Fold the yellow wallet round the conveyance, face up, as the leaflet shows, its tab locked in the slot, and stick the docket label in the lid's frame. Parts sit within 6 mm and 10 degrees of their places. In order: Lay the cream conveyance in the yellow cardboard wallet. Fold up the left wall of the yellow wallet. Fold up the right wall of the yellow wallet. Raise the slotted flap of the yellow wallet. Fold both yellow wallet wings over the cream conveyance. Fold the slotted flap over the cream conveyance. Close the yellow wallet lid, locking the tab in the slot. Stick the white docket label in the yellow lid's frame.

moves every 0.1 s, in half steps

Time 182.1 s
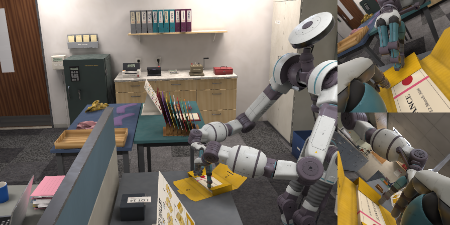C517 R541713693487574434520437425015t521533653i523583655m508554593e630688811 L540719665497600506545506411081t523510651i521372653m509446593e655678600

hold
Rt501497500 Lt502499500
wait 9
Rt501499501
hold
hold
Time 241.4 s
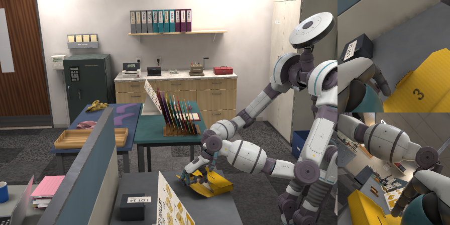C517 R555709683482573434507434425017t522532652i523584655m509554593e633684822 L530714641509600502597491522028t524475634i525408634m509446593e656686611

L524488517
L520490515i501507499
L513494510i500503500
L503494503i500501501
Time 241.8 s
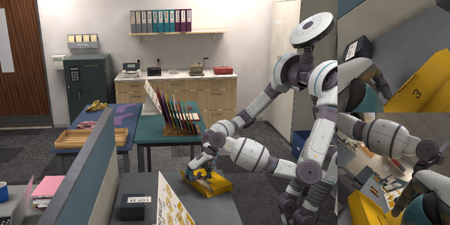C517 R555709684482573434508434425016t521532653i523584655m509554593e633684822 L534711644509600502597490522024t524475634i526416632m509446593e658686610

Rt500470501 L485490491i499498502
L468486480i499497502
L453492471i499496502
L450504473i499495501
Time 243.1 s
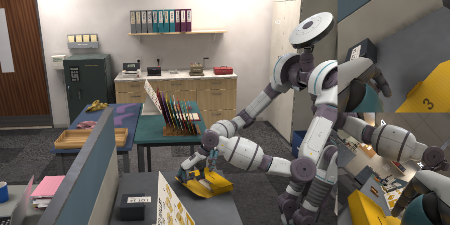C517 R555709683482573434508434425017t521532652i523584655m509554593e633684822 L525709639510599502597490521028t524475634i524409635m509446593e650682610

Rt499470501
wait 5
Rt500471502
hold
hold
hold
Rt500471502 L490526498500498500500
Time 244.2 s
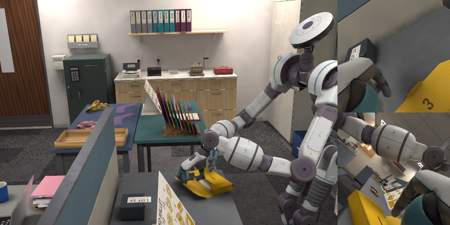C517 R555709683482573434508434425017t521532652i523584655m509554593e633684822 L525709639510599502597490521028t524475634i524409635m509446593e650682611

L485548497500496500500
Rt500472502 L489558499
L493552501
R499530498t500472502 L504536505
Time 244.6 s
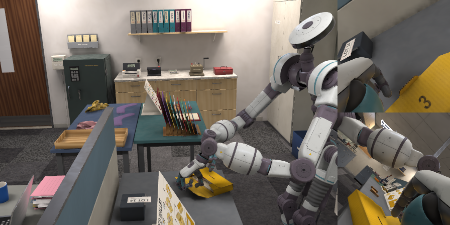C517 R555709683482573434508434425016t521532652i523584655m509554593e633684822 L523720639510599502597489523028t524475634i524409635m509446593e651684613

L513516507
L522496511
L526486513e517502489
L527480514
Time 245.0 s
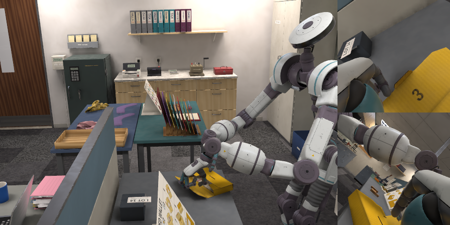C517 R555709683482573434508434425016t521533652i523584655m509554593e633684822 L528718641509600502597491523029t524475634i524407636m509446593e655686612

L527480517
R497530497 L525490515
Rt501472502 L521496514i501505499
Li501506499
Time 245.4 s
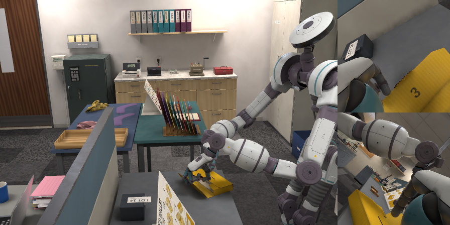C517 R555709684482573434508434425016t521533652i523584655m509554593e633684822 L533713644508600502597491523030t524475634i524405635m509446593e658687611

L504512505i501507499
Li501506500
L497506500500500497500
hold
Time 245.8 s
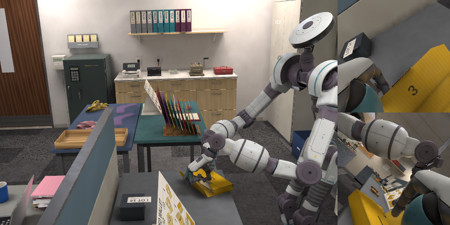C517 R555709684482573434508434425015t521533652i523584655m509554593e633684822 L534714645510599502597490523027t524475634i525410635m509446593e658687611

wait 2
Lt500498499i500501500
Lt500495500i500500501
Lt500495500
Lt500496500
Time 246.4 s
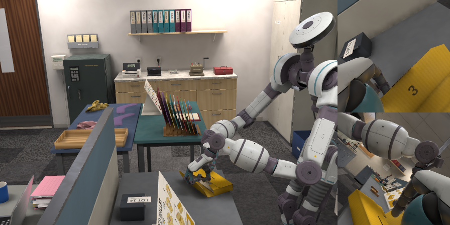C517 R555709684482573434508434425015t521533652i523584655m509554593e633684822 L534714644510599502597490523023t524472633i525410636m509446593e658687611

Lt500497500
Li500500499
Lt500498500
Lt500498500
Rt501471502 Lt500498500
hold
Lt500499500
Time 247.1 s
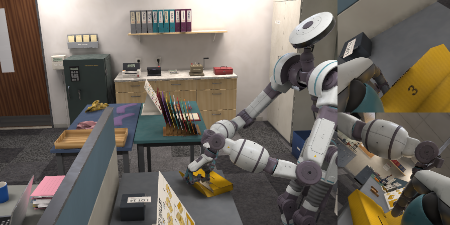C517 R555709683482573434508434425015t521533652i523584655m509554593e633684822 L534714644510599502597490523019t524467633i525409635m509446593e658687611

Lt500499500
hold
Lt500499500
Lt500502500
Lt500502499i500502499m500500499
Lt500499499i500505499m500500497
Lt500495498i501507498m500501496
Lm500500496
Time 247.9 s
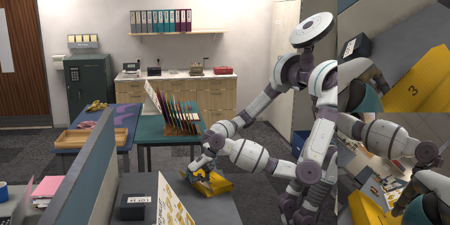C517 R555709683482573434508434425015t521533652i523584655m509554593e633684822 L534714644510599502597490523015t524465632i525413634m509446589e658687611

Lt501496499i501505499m500500496
Lt500497499i500504499m500500496
Lt500498500m500500496
Lt500498500i501504500m500500496
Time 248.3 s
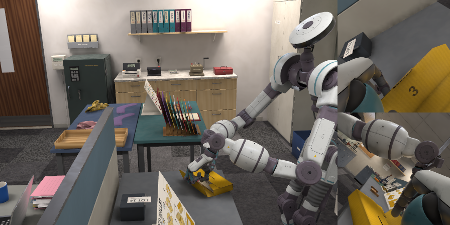C517 R555709683482573434508434425015t521533652i523584655m509554593e633684822 L534714644510599502597490523010t525461631i526416633m509446585e658687611

Rt502470502 Lt500498500m500500496
Lt500497500i500504500m500500496
Li500504499m500499497
Lt500497499i500504499m500499498
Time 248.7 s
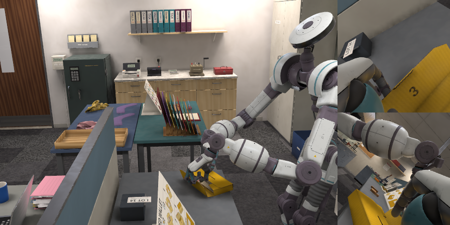C517 R555709683482573434508434425015t521533652i523584655m509554593e633684822 L534714644510599502597490523005t525458631i526420633m509445580e658687611

Lt500497499i501504499m500498498
Li500504500m500499499
Lt500498500
Lt500498500i500504500
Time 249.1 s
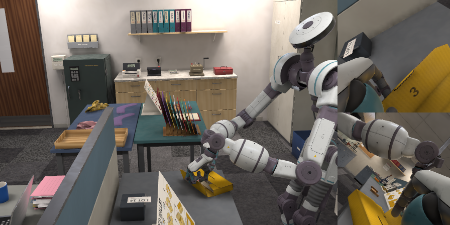C517 R555709683482573434508434425015t521533652i523584655m509554593e633684822 L534714644510599502597490523002t525455631i526423634m509444579e658687611

Lt500497500
Lt500497500i501504499
Lt500497500i500504499
Lt500497500
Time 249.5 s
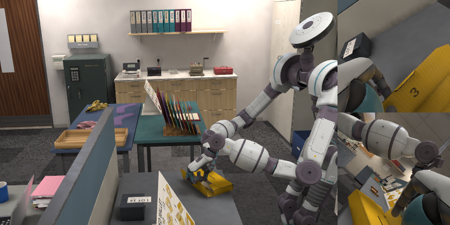C517 R555709683482573434508434425015t521533652i523584655m509554593e633684822 L534714644510599502597490523000t525452631i527426633m509444579e658687611

Li500504500
Lt500497500
Li500504499
Lt500497499i500504499
Li501504499
Lt500497499
Li501504499
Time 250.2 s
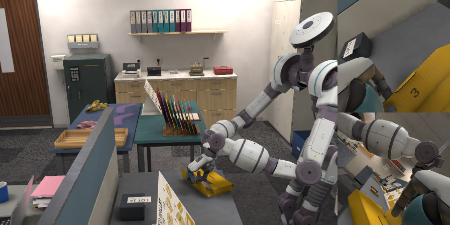C517 R555709683482573434508434425015t521533652i523584655m509554593e633684822 L534714644510599502597490523000t525450631i527428634m509444579e658687611

hold
Lt500496499i500505499
Li500505498
hold
Li501506498
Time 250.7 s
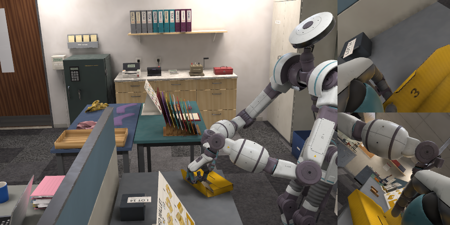C517 R555709683482573434508434425015t521533652i523584655m509554593e633684822 L534714644510599502597489523000t525449632i527428634m509444579e658687611

Lt500494497i501507497
L500504500t501493496i502508496
Rt502469502 L503502503t501492496i502508496
L511498507500500497500i502509496
L517494512502498493500
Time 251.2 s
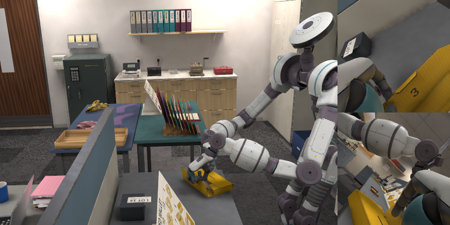C517 R555709683482573434508434425016t521533652i523584655m509554593e633684822 L535713645511599502597489523000t525449632i528429634m509444579e658687611

L523492515502500490500
L527492517502500490500
L531492519503500487500
L531494519505502483500
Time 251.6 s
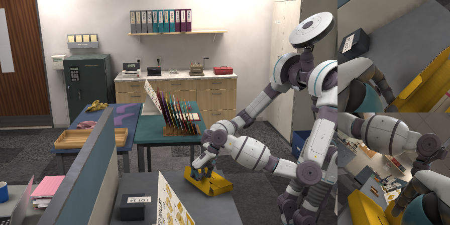C517 R554709683482573434508434425016t521533652i523584655m509554593e633684822 L540711648516599504596484525000t525451633i527427635m509444579e659688612

L531498519505502483500
L531502519505502483500
L529506520505502483500t499487492i501510497
L524508517503502485500
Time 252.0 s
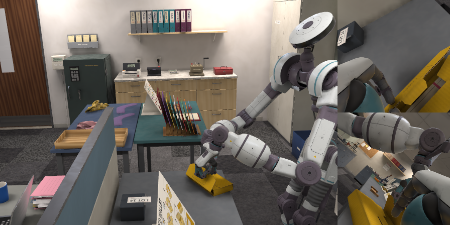C517 R555709683482573434508434425016t521533652i523584655m509554593e633684822 L548709652526596507593474524000t527456636i527427633m509444579e658688613

L514510511
Lt499483489i501509499
Rt502469502 L503512503
hold
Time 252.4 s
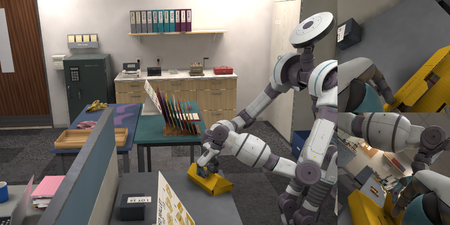C517 R555709683482573434508434425016t521533652i523584655m509554593e633684822 L550709653528596507593471524001t526457637i527427632m509444579e658688613

Rt502468502 L500512503501504494500
L496504498500500500500
Li501508501
Rt501468501
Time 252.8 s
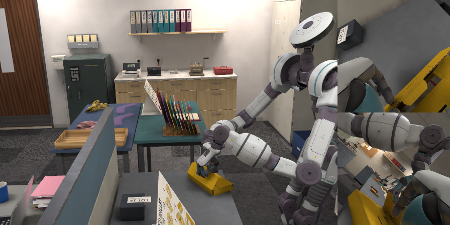C517 R555709683482573434508434425015t521533653i523584655m509554593e633684822 L550708653526596508593473525000t526456636i527427633m509444579e659688613

hold
Rt501467501 L498510501t499485491i501507500
Lt499494497i500503500
Lt500501500i500501500
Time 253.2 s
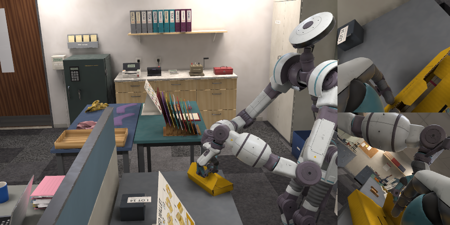C517 R555709683482573434508434425016t521533653i523584655m509554593e633684822 L550708653526596508593473525000t526456636i527427633m509444579e659688613

Li500499500
Lt500500499
Rt501467500 Lt500500499i500498501
Lt499502499i499497501
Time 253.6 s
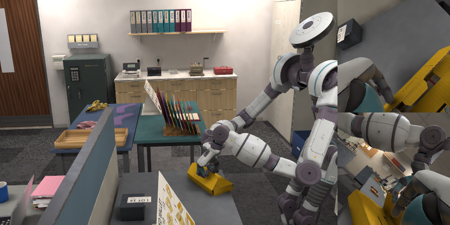C517 R555709683482573434508434425016t521533653i523584655m509554593e633684822 L550709653527596507593472525003t527459637i527426632m509444579e658688613

Rt501467500 Lt499507499i499492502m500501503
Lt498512497i498486503m500501507
Lt498512497i497482502m500500507
Rt501469502 Lt499510498i497480502m500500508
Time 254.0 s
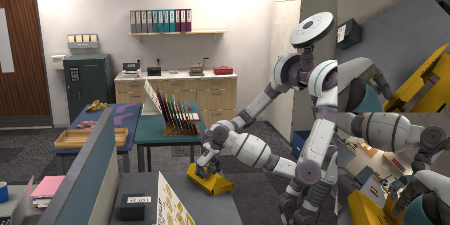C517 R555709683482573434508434425017t521532652i523584655m509554593e633684822 L550709653527596507593472525020t525469634i525412635m509445585e658688613

Lt499506500i497483504m500500507
Rt502469502 Lt500503500i498488504m500501506
L498508501500502497500i500502501m500500505
Rt503470502 L500514503501504494500i502510498
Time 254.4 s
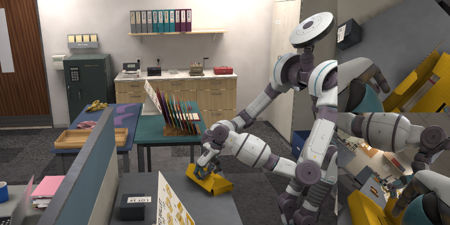C517 R555709683482573434508434425017t521532652i523584655m509554593e633684822 L550709653528596507593471524034t524475633i522396639m509446591e658688613

L500514503i502511497m500500503
Li501508497
L501504502498500504500i501505498m499500500
L505502503498500510500i501504499m500500499
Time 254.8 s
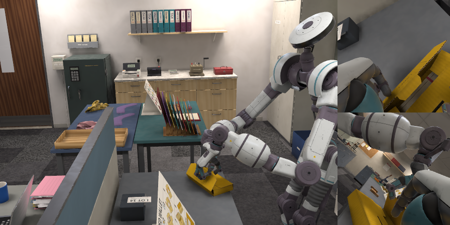C517 R554709683482573434508434425016t521533652i523584655m509554593e633684822 L551710654529595507593470523028t525475633i524407635m509446594e659688613

L512500506497500515500
L515500506495500519500
Rt502469501 L515502506495500519500
L512504506495500517500
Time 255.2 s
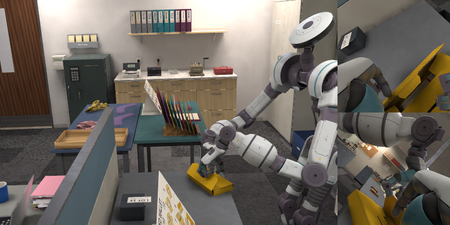C517 R554709683482573434508434425016t521533652i523584655m509554593e633684822 L553709655515599503596485524027t525475633i525409635m509446593e667691611

L505504503499500511500
L501504502
Rt502469502 L497504500500500500500i500501500
hold
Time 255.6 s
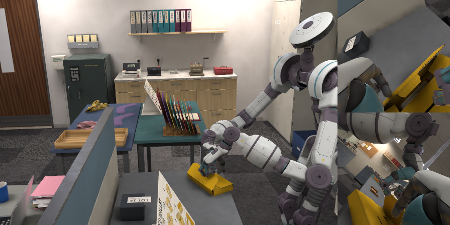C517 R554709683482573434508434425016t521532652i523584655m509554593e633684822 L554709655510599503597490524027t525475633i525409635m509446593e670692611

hold
L501510502
L507516505
L511524507i499500500
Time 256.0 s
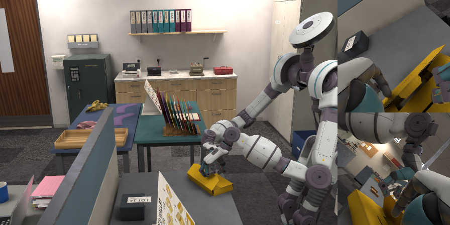C517 R554709683482573434508434425016t521532652i523584655m509554593e633684822 L555710656510599502596490524027t525475633i525409635m509446593e671693611

Rt501469502 L511528507
L508530504i499499501
L505528503
R499530498 L501520502
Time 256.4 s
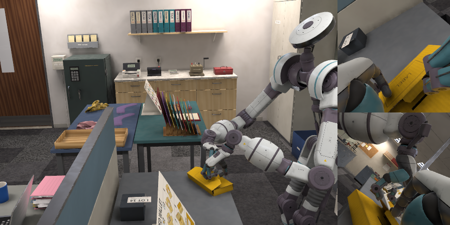C517 R555709683482573434508434425016t521533653i523584655m509554593e633684822 L558715657510599502597490524027t525475633i525410635m509446593e674694612

Li499498501
Rt502468501
hold
hold
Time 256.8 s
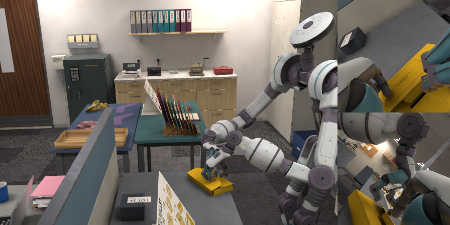C517 R555709683482573434508434425016t521532653i523584655m509554593e633684822 L558715657510599502597490524027t525475633i525409635m509446593e675694612

L497508500
L498512501
L501512502
L501510502
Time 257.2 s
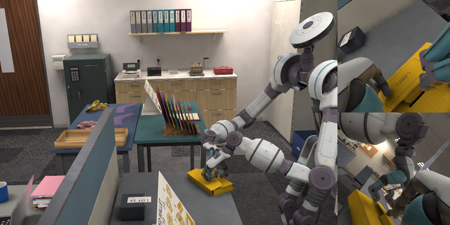C517 R555709683482573434508434425016t521532652i523584655m509554593e633684822 L558716658510599502597490524028t525475633i524408635m509446593e676695612

L503510503
L503510503
L504510502
L505510503
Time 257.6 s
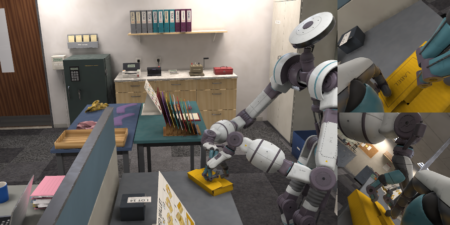C517 R555709683482573434508434425016t521533652i523584655m509554593e633684822 L560717658510600502597490524028t525475633i524407635m509446593e677695612

L503512503
L501514502
L501514502
Rt502468501 L501514502
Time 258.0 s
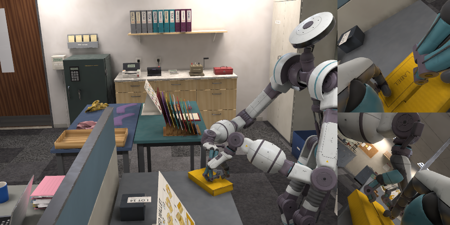C517 R555709683481573434508434425016t521532652i523584655m509554593e633684822 L561718659509600502597490524028t525475633i524408635m509446593e678696612

Li500501501
hold
hold
L496504498i500502501
L492496493
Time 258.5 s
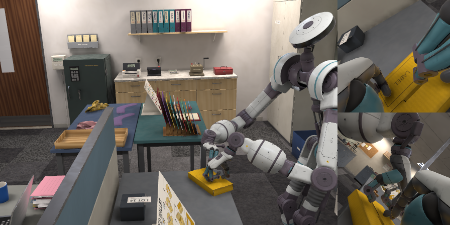C517 R555709683481573434508434425016t521533652i523584655m509554593e633684822 L561718659509600502597491524028t525475633i524408635m509446593e678696612

L479490486501500494500
Rt502468502 L462488479502500493500
L451492475502500490500
L449500475504500486500
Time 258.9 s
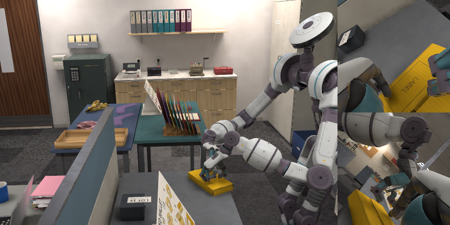C517 R555709683481573434508434425016t521532652i523584655m509554593e633684822 L555716655514599503596486524027t525475633i525409635m509446593e671693612

L451510475503500482500
L458518477504500479500e444476504
L471524487505500478500
L485524494506500479500
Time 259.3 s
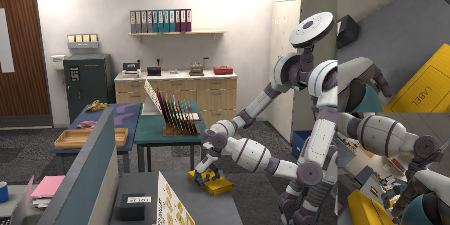C517 R555709683481573434508434425016t521532653i523584655m509554593e633684822 L547718651528596507593471523027t525475633i525409636m509446593e659689614

L498522501504500486500
L505512503502500493500
L509508505
L507504505500500497500
